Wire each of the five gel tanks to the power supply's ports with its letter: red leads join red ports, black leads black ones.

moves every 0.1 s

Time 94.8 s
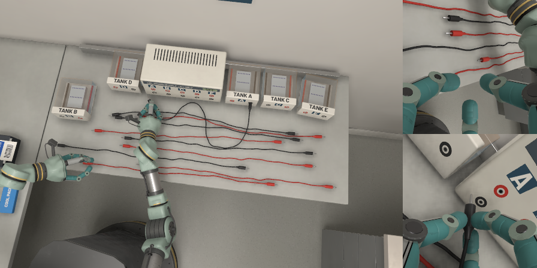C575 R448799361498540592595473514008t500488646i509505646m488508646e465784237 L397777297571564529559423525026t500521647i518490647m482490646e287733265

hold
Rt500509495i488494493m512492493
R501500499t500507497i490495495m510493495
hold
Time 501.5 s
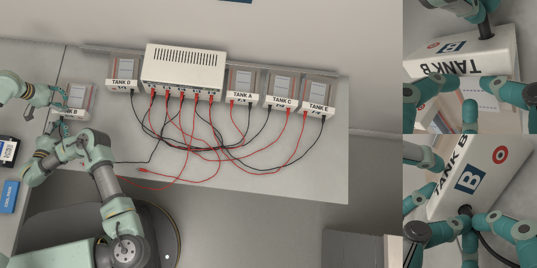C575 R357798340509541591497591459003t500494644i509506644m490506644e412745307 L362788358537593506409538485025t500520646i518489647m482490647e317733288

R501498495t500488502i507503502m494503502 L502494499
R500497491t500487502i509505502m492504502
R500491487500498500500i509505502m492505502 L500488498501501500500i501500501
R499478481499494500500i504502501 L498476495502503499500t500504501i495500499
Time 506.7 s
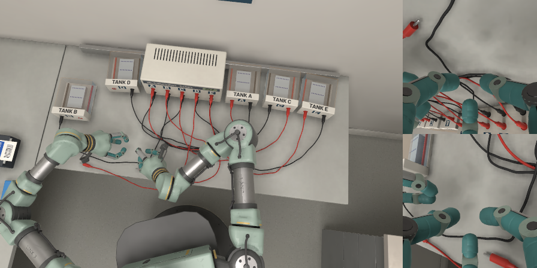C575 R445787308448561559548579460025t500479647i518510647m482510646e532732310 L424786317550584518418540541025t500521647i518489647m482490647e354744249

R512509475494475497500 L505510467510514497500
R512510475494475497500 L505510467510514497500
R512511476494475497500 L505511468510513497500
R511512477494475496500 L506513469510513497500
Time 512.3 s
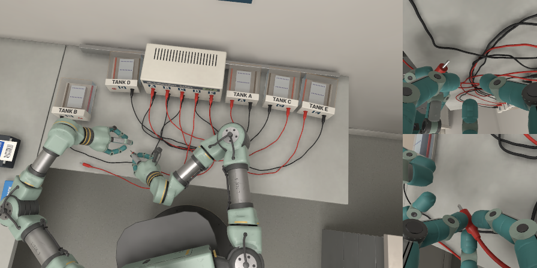C575 R438788306447559561544580461008t500489645i511505646m488506645e525739309 L430778318562578505471517594025t500520646i518490646m482490647e360746255

R491485515507526506500i484493491m515495492 L512480538507519503500
R492487513507525506500 L511489534506518502500
R495491508505519504500 L509495524505514502500
L506498513503508501500
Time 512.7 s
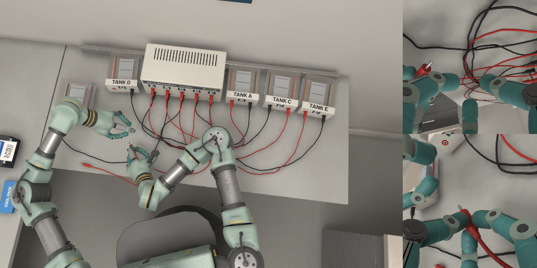C575 R436785311462552576529585456008t500489645i511505646m488506645e513744307 L433774329561580498489511599025t500520646i518490646m482490647e371741266

R499496500502505501500
hold
hold
hold
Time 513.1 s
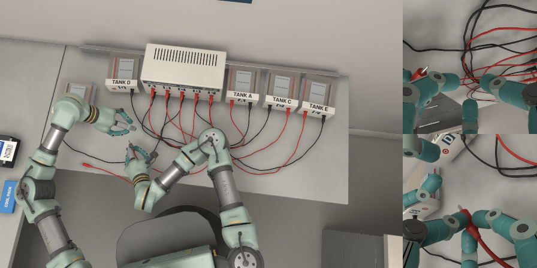C575 R436784311465551579526586457008t500489645i511505646m488506646e511745307 L433774330560580497492509599025t500520646i518490646m482490647e373741267

hold
B501505498
B504515495
R500499499 B507527491
B511538488
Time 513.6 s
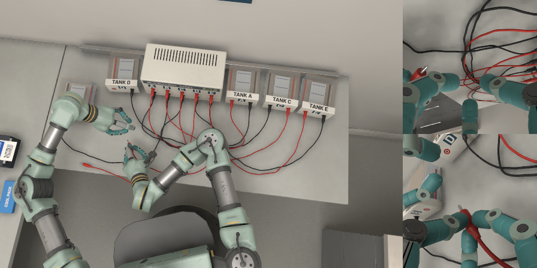C575 R433784312465550579525586456008t500489645i511505646m488506645e507745306 L431773331559580497493509599025t500520646i518490646m482490647e369741269

Rt500509496i483494491 B513547485
B515554483
B517560481
B518564480
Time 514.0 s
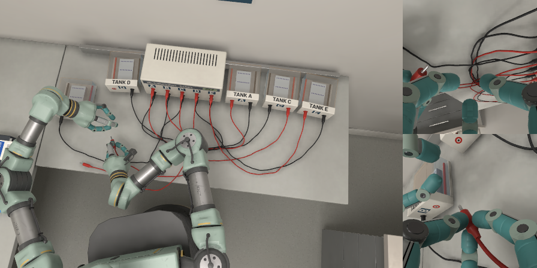C575 R418784315469550580524586455008t500490646i511505646m488506646e490745306 L416774334560580494497509600025t500520646i518490646m482490647e350741275

B519566479
B519565479
B518564479
B517560481
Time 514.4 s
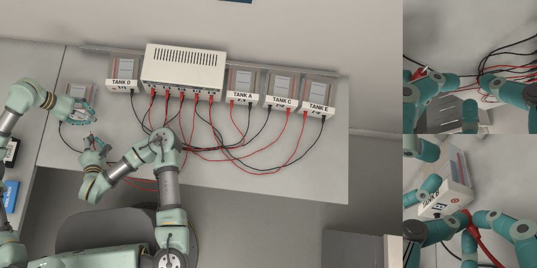C575 R397784320474550582522586454008t500490646i511505646m488506646e469745307 L397774339560580491503509600025t500520646i518490646m482490647e327741284

B515554483
B513545485
B510536488
B507526492
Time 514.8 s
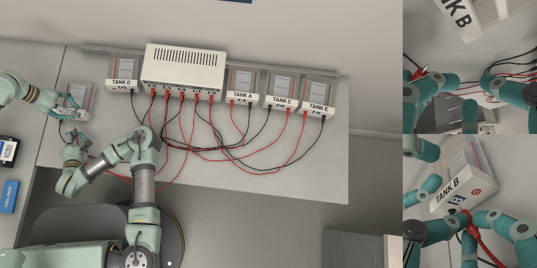C575 R379784325478551583519586453008t500490646i511505646m488506646e454745308 L380774344559580488508509599025t500520646i518490646m482490647e311741292

B504515495
hold
L502498498
hold
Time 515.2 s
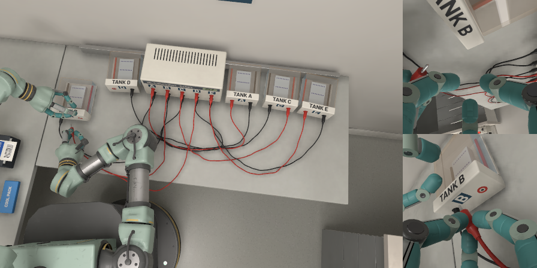C575 R377784326479550584519586453008t500490646i511505646m488506646e451745308 L378774345559580487509509599025t500520646i518490646m482490647e308741293

hold
hold
hold
hold
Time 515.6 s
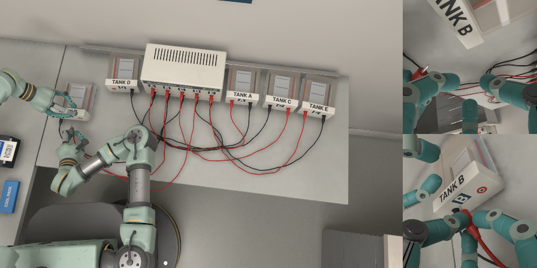C575 R377784326479550584519586453008t500490646i511505646m488506646e451745308 L378774345559580487509509599025t500520646i518490646m482490647e308741293

hold
hold
hold
Rt500508496m516495491
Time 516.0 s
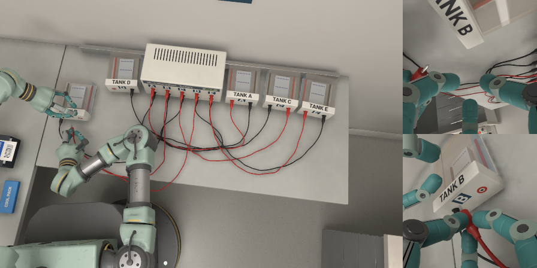C575 R377784326479550584519586453008t500490646i511505646m488506646e451745308 L378774345559580487509509599025t500520646i518490646m482490647e308741293

hold
hold
hold
Ri482494490
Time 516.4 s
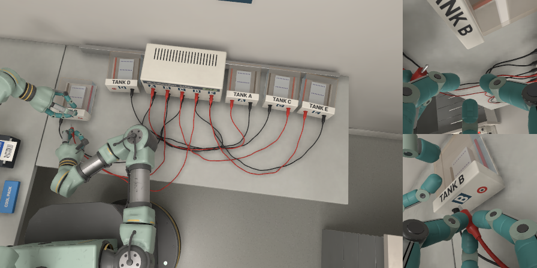C575 R377784326479550584519586453008t500490646i511505646m489507646e451745308 L378774345559580487509509599025t500520646i518490646m482490647e308741293

R500501499501502500500 L501500501501502500500
R498506500502508501500 L502502507502506501500
R495513502504514502500 L503505515504510501500
R493520505505518503500 L505507522505512501500
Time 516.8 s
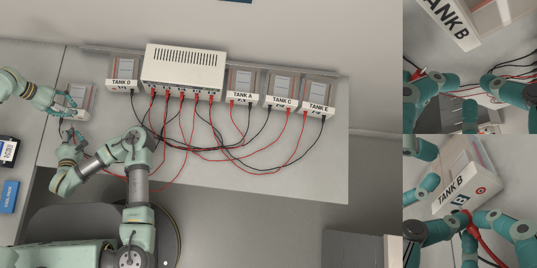C575 R377785326483549586515587453008t500490646i511506646m488507646e448747308 L378774347558580486513508599025t500520646i518490646m482490647e311741295

R493524507506520504500 L505511526505514501500
R494526509506520504500 L505514526505514501500
R496526511506519504500 L505517522505514502500
R499524512505517503500 L504519515505512502500
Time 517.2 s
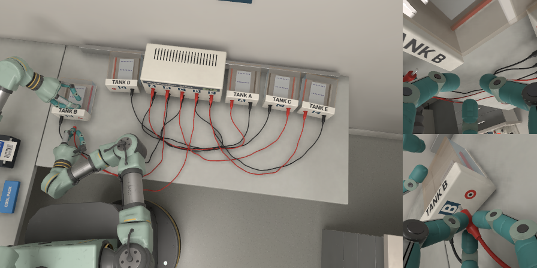C575 R375793330500544590502590456008t500490646i511506646m488507646e439759303 L379779355555582482527503596025t500520646i518490646m482490647e324739299

R500521512504513502500 L503520508504510502500
L502520502503506501500
R501507503 L501518499
L501516498
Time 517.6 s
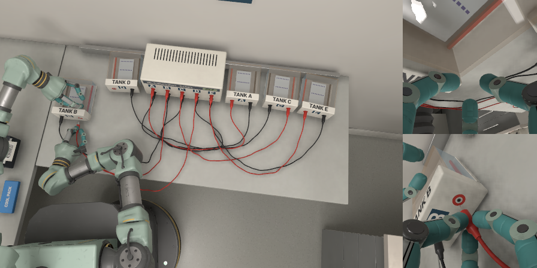C575 R375799333509541591496591459008t500490646i511506646m488507646e435764300 L379785357552583480536500593025t500520646i518490646m482490647e331740301

L501512498
L501508498
hold
hold
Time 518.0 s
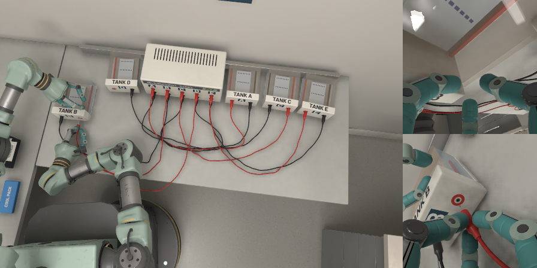C575 R375799333509541591496591460008t500490646i511506646m488507646e435764300 L379788358552583480536500593024t500520646i516490645m482490647e331742301

Li503499502
hold
Li505499502
R501498500 L502501497
R501497502498501501500 L502505496i506499503
R502497504495502501500 L502507496i507499503
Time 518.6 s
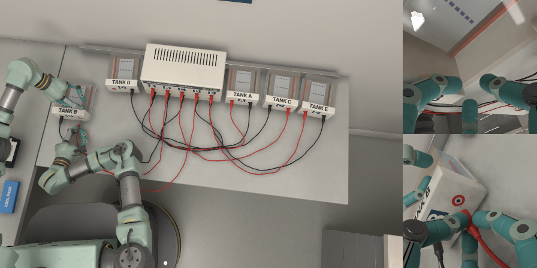C575 R375799333509541591496591459008t500490646i511506646m488507646e435763300 L379788358552583480536500593022t500520646i514491645m482490647e331742301

R502497505494502501500
R502497505494502501500 Li510497504
R502498506 Li512496505
R502498506 L501505497i514496505
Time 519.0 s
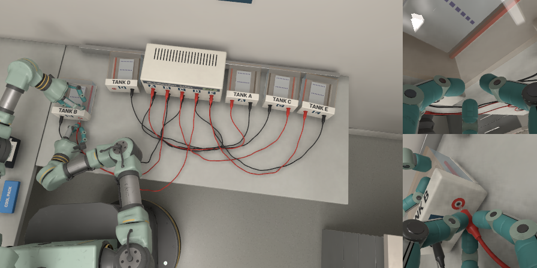C575 R375799335511546588494589454008t500490646i511506646m488507646e435761302 L379789357552583480536500593021t500520646i512492644m482490647e331743301

R502498507 Li515495505
R502498507499500500500t500507497i482494490 Li516495506
R502498507 Li518494506
R502499507 Li519494506
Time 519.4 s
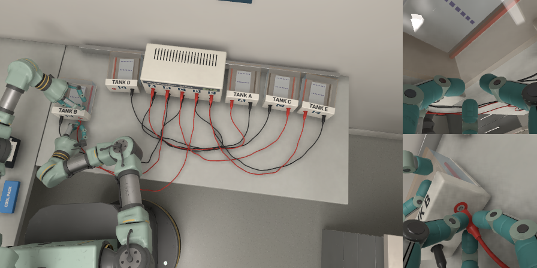C575 R375799337511547587494588453008t500490646i511506646m488507646e436759302 L380789357552583480536500593021t500520646i512492644m482490647e331743301

R502499507 Li520493507
R502499507i482494490 L501505497i522493507
Li523492507
Li523492507
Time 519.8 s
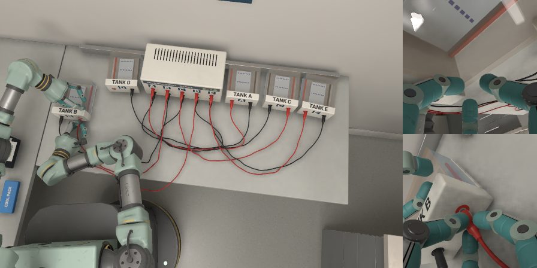C575 R376799339511548587494588453008t500490646i510506646m488507646e436758303 L380788357552583480536500593021t500520646i513492645m482490647e331743301

Li524491507
Li525490507
Li526490506
Li526489506
Rt500503498i489496494m510496495 Li527489506
R502499501t500501499i498499499m502499499 L500508496i527489506
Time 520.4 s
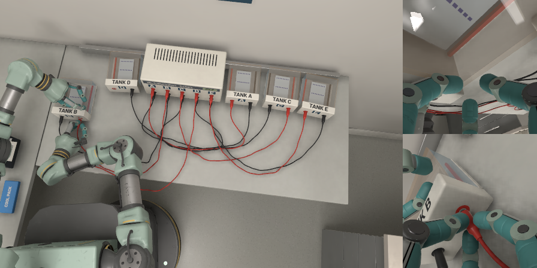C575 R376799339511548587494588453009t500490645i511507647m488508646e436758303 L380788357552583481536499593023t500520646i515492645m482490647e331743301

R502499500t500499500i501500500m499500500 L501508496i527489506
Rt500497500i502501500m498501500 Li528488506
R501499497501500500500t500496501i503501500m497501500
R500498492503500500500 L500509496i528487506
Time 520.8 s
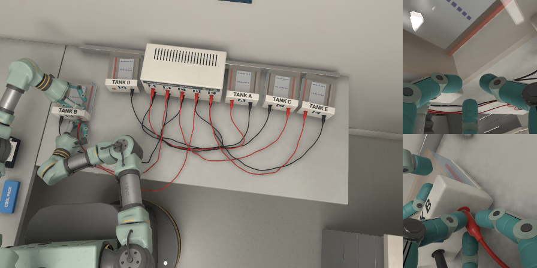C575 R376799339511547588494588453015t500487646i514508647m485509646e437758303 L380788357552583481536499593023t500520646i516491645m482490647e331743301

R499498488505499499500t500500501i497498499m501499500
R498498485506499499500t500507497i489493495m509494496 Li529487506
R498499487506499499500t500501500i498499500m500500501
R499499490t500501500i499500500m501500500 Li529486507
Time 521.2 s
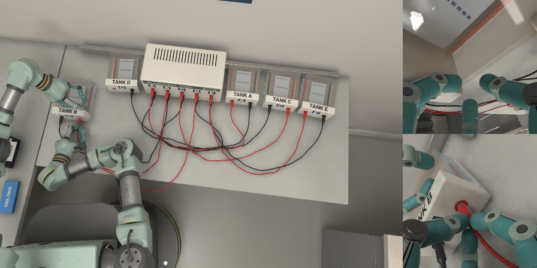C575 R375798335510542590495591458007t500490645i509505645m488507645e436761301 L380788357552583481536499593024t500520646i517491645m482490647e331743301

Rt500503499i496498498m504498498
Rt500505498i493496497m507496497 Li530485507
R501499500t500500501i499500501m501499501
R501499502i501501502m500500502 Li530485506
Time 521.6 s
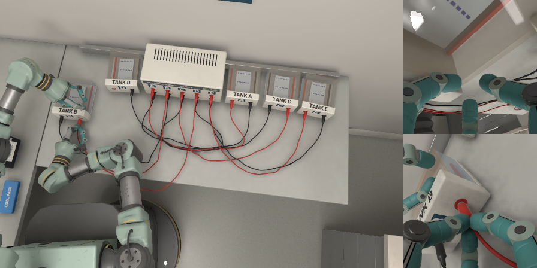C575 R375798335510541591495591459004t500491646i508504646m489506645e435763301 L381788357552583481536499593024t500520646i517491646m482490647e331743301

R502499505m501500502
R503498509t500505498i494496497m506497497 Li530484506
R504498512t500515491i481489486m519490487e504484507 L499511495
R505498512t500499500i499499499m501499499
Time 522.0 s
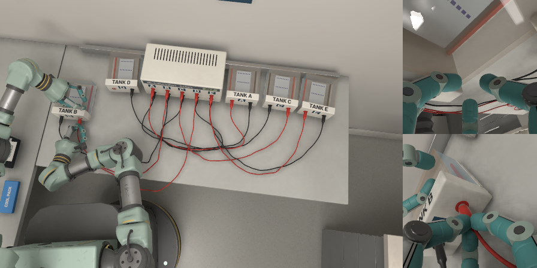C575 R376798336510541591496591459000t500494644i507504646m491505645e436761301 L381788357552583481536499593024t500520646i517492646m482490647e331743301

R505498513501500500500t500501500i495497498m505497498 Li530483506
R505499511t500503499i492495496m508495496 Li530482506
R504498510t500505498 Li530481506
Rt500502499i494496497m506496497 L499512497i529480506
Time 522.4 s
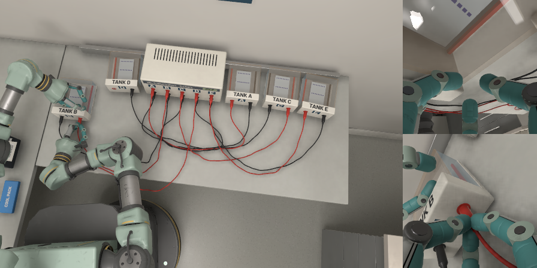C575 R376798337509541591496591459001t500494645i507505646m491506645e436759302 L381788357552583481536499593024t500520646i518493646m482490647e331743300

Li529479506
Li529478506
hold
Li529478506
Li529477506
R504499507i495496498m505496498 L500508497
R502498501501501500500t500496500i500499499m501498499 L501500498i529476506
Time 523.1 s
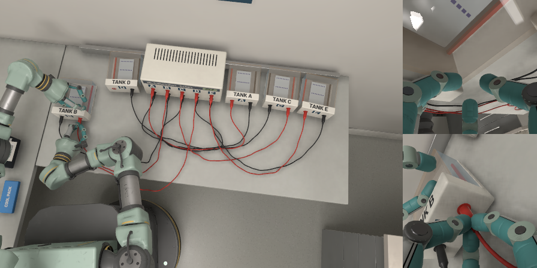C575 R376798337509541591496591459002t500494645i507505646m491507645e436758303 L381787357552583481536499593024t500520646i518492647m482490647e331743301

R501498495500500500500t500489502i507503501m494502501 L501495498i529476505
R500497491t500487502i510505501m491504501 L501495498i528476505
R500493487500499500500i511506502m491504502 L498493495499499500500i525479503
R499484483499495500500t500495500i506503501m494503501 L492485489498496500500i522484502
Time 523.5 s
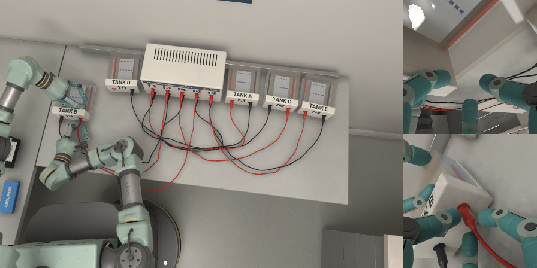C575 R376798337509542590496591458021t500481647i516509646m484510646e436760302 L382786358552583480536500593032t500520646i525483650m482490647e331741301

R498476480498491499500m498501500 L483477482497493500500i518487502
R497472478497485498500 L472474473496489499500i512488501e445499486
R496473474496482497500 L463475465495486499500i502489500
R496476471495479496500 L457480459494484499500i496492500
